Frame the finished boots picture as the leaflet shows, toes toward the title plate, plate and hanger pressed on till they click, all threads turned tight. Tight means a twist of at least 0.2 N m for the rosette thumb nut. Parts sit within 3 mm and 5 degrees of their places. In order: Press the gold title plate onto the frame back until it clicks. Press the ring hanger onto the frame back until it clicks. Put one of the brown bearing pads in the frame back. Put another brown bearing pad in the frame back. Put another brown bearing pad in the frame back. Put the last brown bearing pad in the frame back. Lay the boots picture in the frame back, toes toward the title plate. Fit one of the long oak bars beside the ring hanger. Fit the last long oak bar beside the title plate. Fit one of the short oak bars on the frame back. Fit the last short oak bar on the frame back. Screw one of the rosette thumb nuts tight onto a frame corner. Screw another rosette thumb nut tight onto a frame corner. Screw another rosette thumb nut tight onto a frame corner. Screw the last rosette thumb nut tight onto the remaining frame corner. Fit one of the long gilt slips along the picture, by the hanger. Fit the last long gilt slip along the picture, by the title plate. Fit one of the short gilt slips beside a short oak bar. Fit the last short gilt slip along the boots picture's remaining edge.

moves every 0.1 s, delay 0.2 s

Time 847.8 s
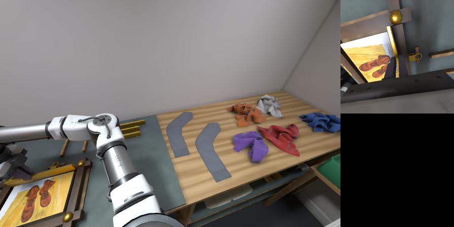C539 R360628308505600501471501596009e446578322

R501505501500500501500
R501505500500500502500
R500505500499500502500
R500506500499500502500
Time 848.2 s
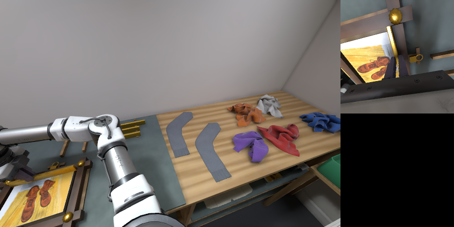C539 R360630308504600501471501596009e446579323

R500506500499500502500
R501505500
R501505500
R500505500
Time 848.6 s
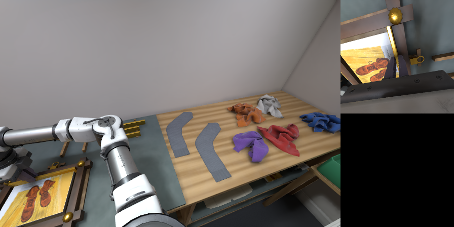C539 R360633308501600500471501596009e448580324

R500504500
R500502500
hold
hold
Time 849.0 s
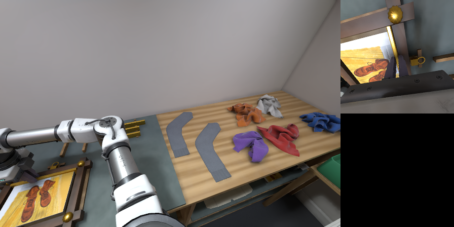C539 R360634308501600499470501596009e449581324

R500501500500500500510
R500500500
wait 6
R501494502
R504488505500500500511
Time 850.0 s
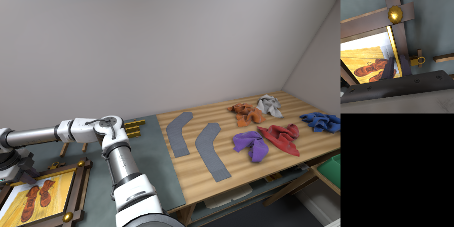C539 R360634308501600499470501596019e449581324

R513487517
R522490529
R530494539
R534496543
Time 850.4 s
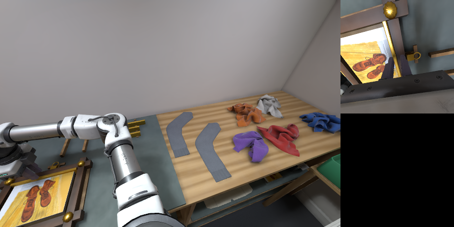C539 R364630313500600500470500596019e451579326

R536497546
R535498546
R535498545
R535498545
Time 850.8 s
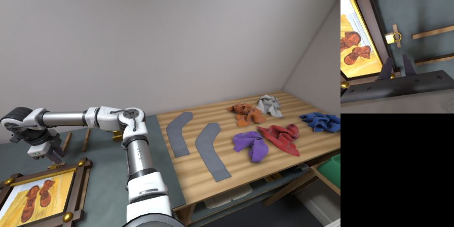C539 R378628331500600500470500596030e466578332

R536498546
R535499546e530503504
R535499546
R535498546
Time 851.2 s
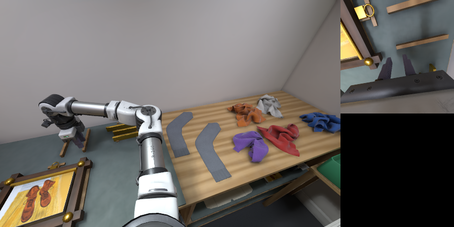C539 R392627350500600500470500595030e480578335

R535497545
R535498545
R535499546
R535499544
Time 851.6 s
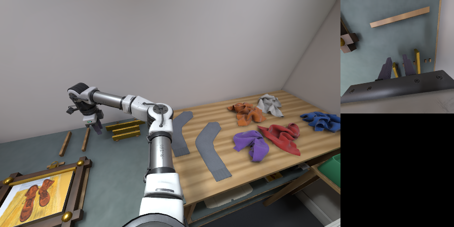C539 R407625369500600500470500596030e490577336

R528499536
R521498526501500500500
R510499514
hold
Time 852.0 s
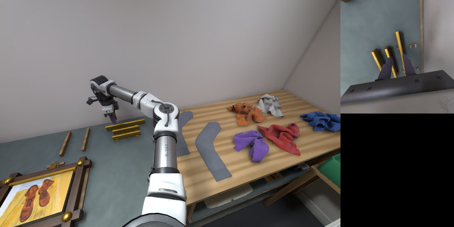C539 R420625385500600500470500596030e495576336

hold
hold
R500500500
R500501500
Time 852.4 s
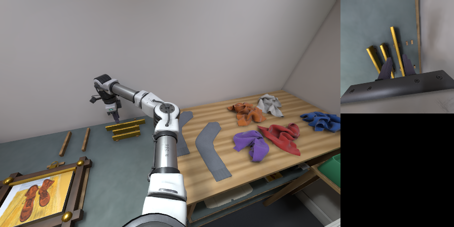C539 R422624388500600500470500595030e496575336

R500506501
R500512502
R500518502
R500521501
R500519501
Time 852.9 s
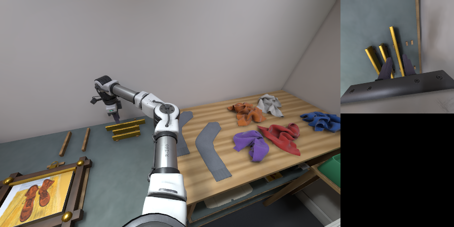C539 R422627388500600501470500596030e495577336

R500513501
R500507500
hold
hold
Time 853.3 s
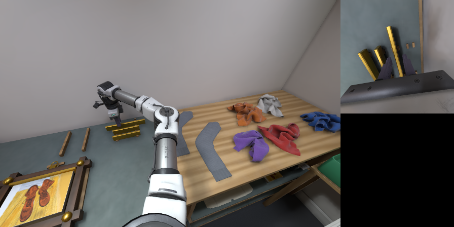C539 R422634389500600501470500596030e495580336

hold
R500499500499500500470
hold
R500500500
hold
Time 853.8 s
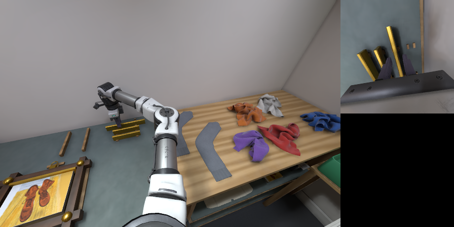C539 R422635389500600500470500596030e495580336

hold
hold
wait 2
R500492500
R500483499
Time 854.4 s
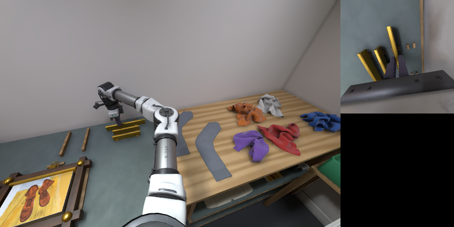C539 R422635389500600500470500596009e495580336

R498472495
R495468489
R489471477
R484479465
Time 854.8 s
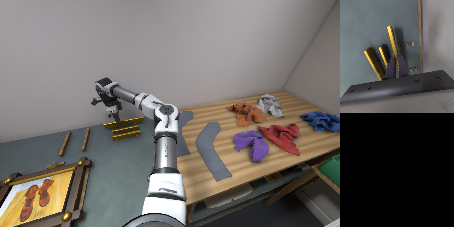C539 R421626387500600500470500596009e495577336

R481488456500500500500
R479494452
R478498451
R477500451
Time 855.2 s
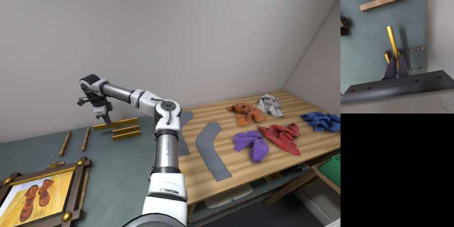C539 R416619374500600500470500595009e496573336

R477500451
R477500450
R477500450e484504500
R477500451e482502499
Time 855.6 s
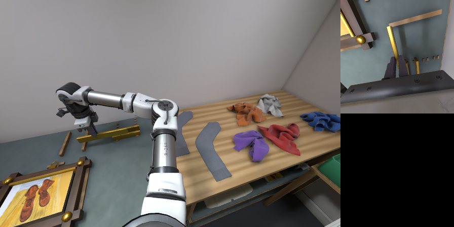C539 R405619351500600500470500596009e494572336

R478500451500500500500e480501499
R478499451e478498498
R477499450
R477501450
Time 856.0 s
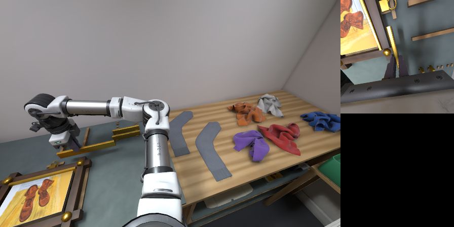C539 R397619333500600500470500596009e486572335

R477500451
R478500451500500501500
R478500451
R478500451
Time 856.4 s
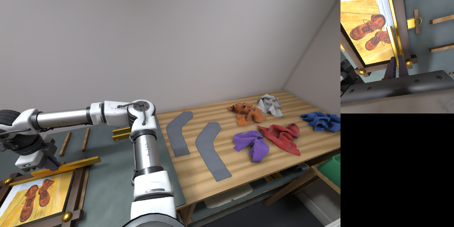C539 R386619310500600500470500596009e474571333

R477500451
R477501451
R479503454
R482505460
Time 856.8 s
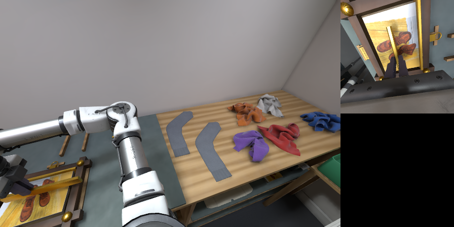C539 R377619289500600500471500596009e460570329

R488508474
R494510487
R498507496
hold
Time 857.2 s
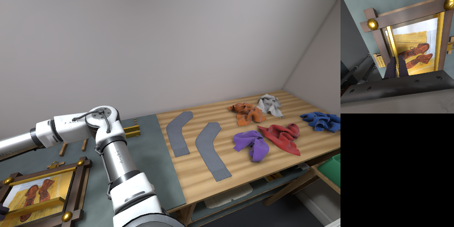C539 R370622275500600500471500596009e448570323

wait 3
R501500499
R501501497501500499500
R501501495
R501501495501500499500
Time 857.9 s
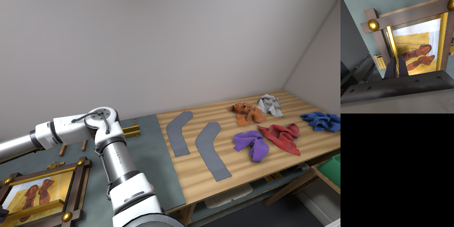C539 R370623274500600500470500596009e447571322

R502500495501500499500
R502500495
R502501495500500498500
R501501495e495503497
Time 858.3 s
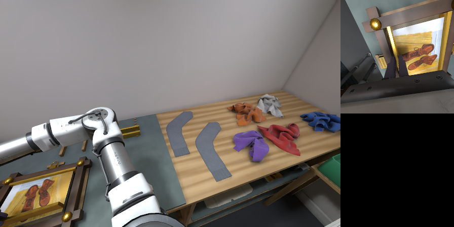C539 R371623272501600501471499596009e445570321

R501501495501500499500e495503497
R501501495501500499500
R502502496
R501504497
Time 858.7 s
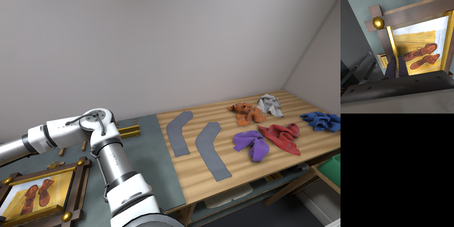C539 R371623270503600501471499596009e444571320

R500505499
R500506500
R500506500
R500506500
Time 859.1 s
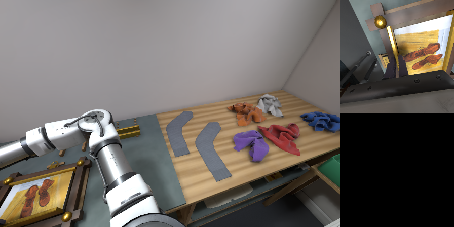C539 R372625269504600502470499596009e443571320

R500505500
R500505500
R500505500
R501505500500500501500
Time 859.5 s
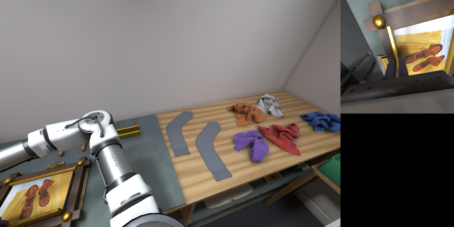C539 R372627269504600502470499596009e443573320

R501505500499500502500
R501505500499500503500
R501506500
R500506500500500502500
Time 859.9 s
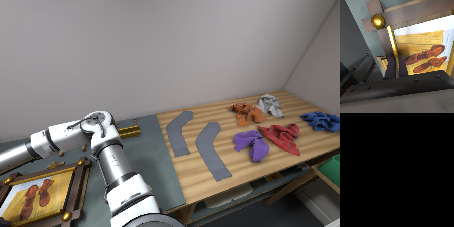C539 R372630269502600502471499596009e444574321

R500506500
R500505500
R500504500
hold
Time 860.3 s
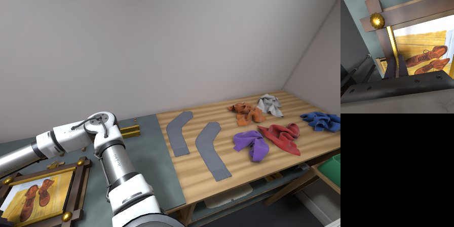C539 R372632269499600501471498596009e445575322

hold
R500501500499500500510
R500500500
hold
hold
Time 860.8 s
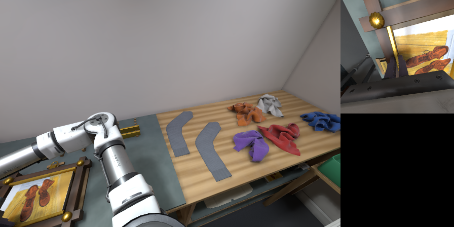C539 R372633269500600501471499596009e445576322

hold
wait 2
R501494502
R503488505500500500511
R511487516
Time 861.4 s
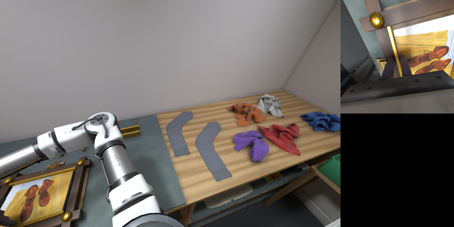C539 R372633269500600501471499596019e445576322

R519491528
R525494539
R528496544
R530498546
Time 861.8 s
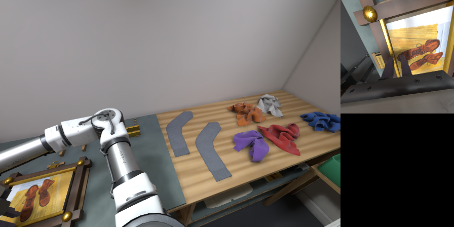C539 R376628275500600501471499596020e452573325

R530498546
R530499545e545503512
R530499545e543504509
R530499546e543505507
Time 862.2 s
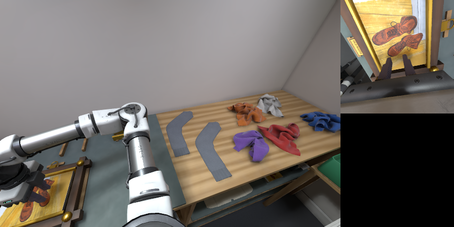C539 R388627294499600501471499596030e470573333

R530498546
R530499546
R530499546
R530499546
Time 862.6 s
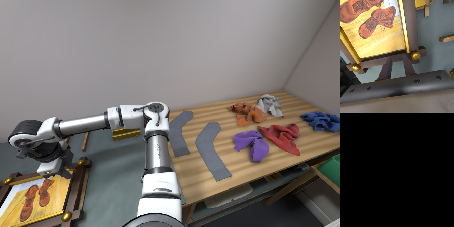C539 R401626313499600501471499596030e489575336

R530498546
R530498546499500499500
R530499546
R530499546
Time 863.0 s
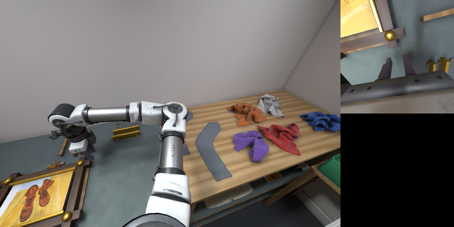C539 R413626333499600501471499596030e504575335

R530499546
R530498545
R530499544e516502496
R525499537e511502497
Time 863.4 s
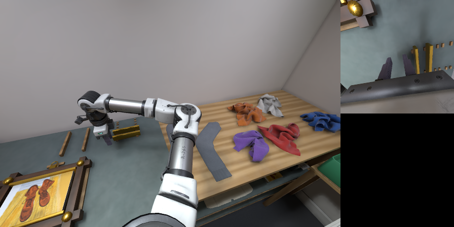C539 R426625352500600500470500596030e514575334

R517499526e507501498
R508499514e503499499
R503500505e501501500
hold
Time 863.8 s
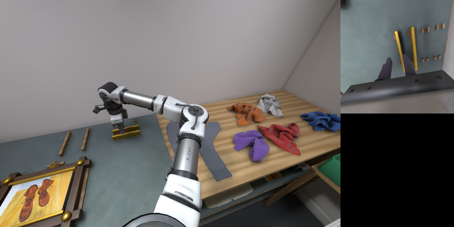C539 R436624367500600500470500596030e519575332

hold
hold
hold
R499505501
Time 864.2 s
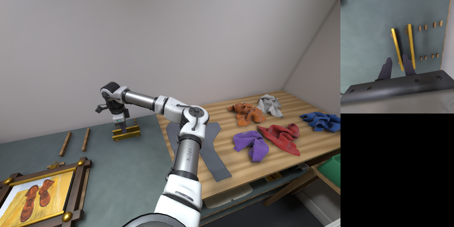C539 R437625368500600500470500596030e520577332

R499512502
R499519502
R499522502
R499518502
R500512501
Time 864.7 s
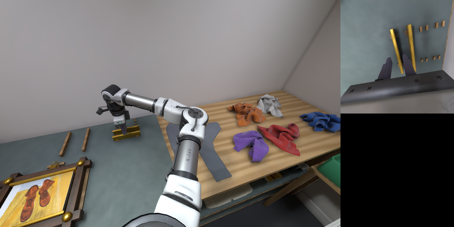C539 R437630369500600500471500596030e519579332

R501506500
hold
R500500500
hold
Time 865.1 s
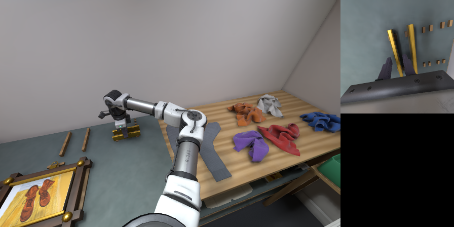C539 R437635370500600500471500596030e519581332

R500500500500500500470
hold
hold
hold
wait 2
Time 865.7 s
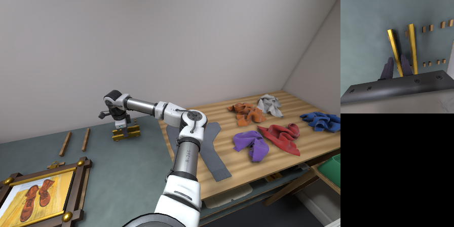C539 R437635370500600500471500596014e519581332

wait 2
R500492500
R499483499
R497473496
R495468490499499500500
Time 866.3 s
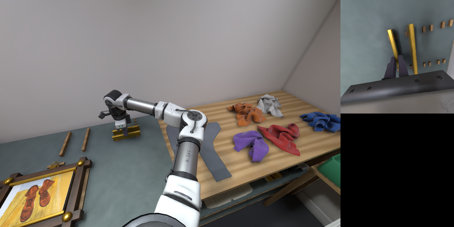C539 R437634369500600500471500596009e519581332

R490471480500490500500
R486479469500479500500
R481488460499470500500
R478494454499467500500
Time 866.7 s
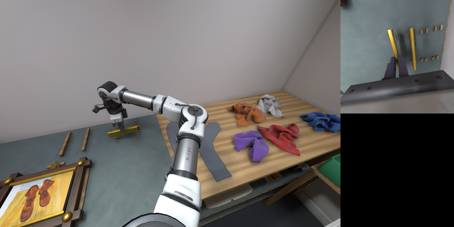C539 R435623365500600500466500594009e518575332

R476497451499466500500
R476498451499467500500
R476499451499468500500e481504504
R477500451499468500500e478504504
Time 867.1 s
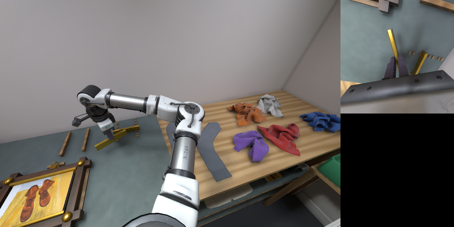C539 R426619347500600500428500569009e515573333

R477500451499468500500e473503504
R476498452500468501500e472502504
R476500452500467501500
R477501453499466500500
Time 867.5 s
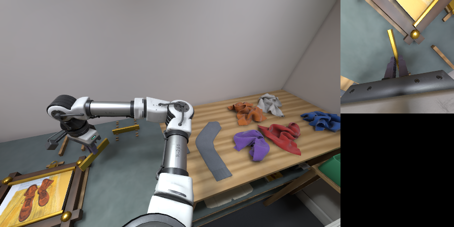C539 R417617329500600500406500534009e505572335

R480502458499470500500
R484503465500476500500
R490506477500487500500
R494508487
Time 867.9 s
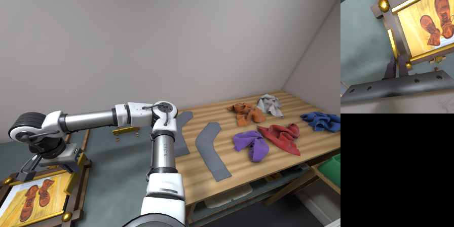C539 R407619307500600500402500482009e492574336

R497506495
hold
R500500500500500500500
hold
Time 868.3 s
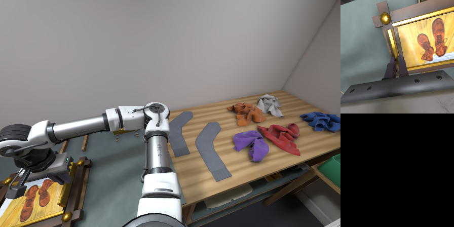C539 R404621300500600500404500471009e486575336

hold
R499500500
R498501498501500501500
R496502497502500501500
R496502497
R496502498502500500500
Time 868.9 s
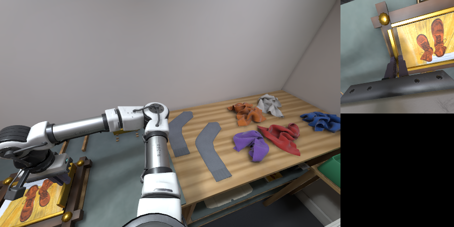C539 R403622300499600501404499471009e486575336

R497503498
R498504498
R499505499
R500505500
